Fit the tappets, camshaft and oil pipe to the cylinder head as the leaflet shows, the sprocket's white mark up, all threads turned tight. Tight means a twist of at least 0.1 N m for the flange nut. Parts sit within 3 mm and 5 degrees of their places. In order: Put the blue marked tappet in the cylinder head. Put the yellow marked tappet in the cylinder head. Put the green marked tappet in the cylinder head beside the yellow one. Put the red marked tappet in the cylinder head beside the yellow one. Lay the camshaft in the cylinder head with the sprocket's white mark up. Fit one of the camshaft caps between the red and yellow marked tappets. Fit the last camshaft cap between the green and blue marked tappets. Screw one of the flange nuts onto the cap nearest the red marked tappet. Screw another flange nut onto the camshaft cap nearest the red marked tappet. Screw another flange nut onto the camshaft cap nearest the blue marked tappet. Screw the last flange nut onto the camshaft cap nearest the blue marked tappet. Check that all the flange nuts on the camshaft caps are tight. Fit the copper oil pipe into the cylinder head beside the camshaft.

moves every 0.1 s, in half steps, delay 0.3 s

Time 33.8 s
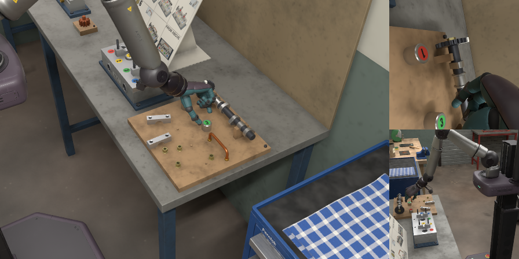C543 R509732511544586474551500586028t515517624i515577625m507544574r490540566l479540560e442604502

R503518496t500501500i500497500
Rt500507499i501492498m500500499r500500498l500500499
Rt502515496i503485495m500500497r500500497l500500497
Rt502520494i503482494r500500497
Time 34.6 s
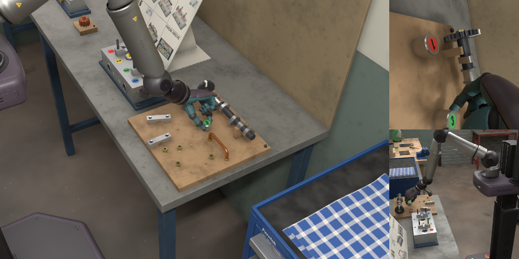C543 R511738510544586474551500586013t515527624i516566625m507544572r490540563l479540557e445610502

R500456500
R499454498m500500497r500501497l500500498
R498466501
R497480499m500500497l500501498
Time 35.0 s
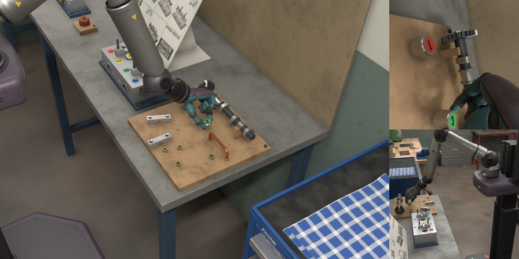C543 R511736510544586474551500586013t515527624i515566625m507544567r490540560l479540554e445608501

hold
Rm500501498r500501499l500501499
hold
hold
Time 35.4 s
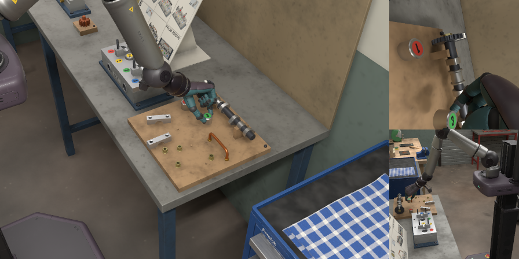C543 R511731510544586474551500586013t515527624i515566625m507544565r490541557l479540552e442604500

R489488510r499501499
R476476523
R453460546
R434448564500502500500
R418442581
R408438593500504500500
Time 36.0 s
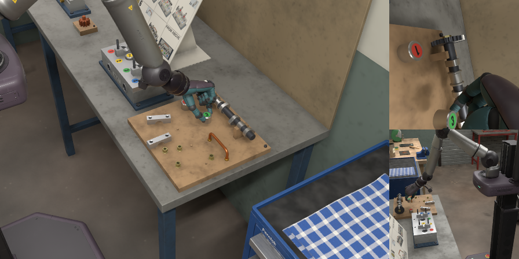C543 R510730511544586474551500586013t515527624i515566625m507545563r490542556l478541551e441602501

R401438598
R398438600
R398438600498504501500
R398438600
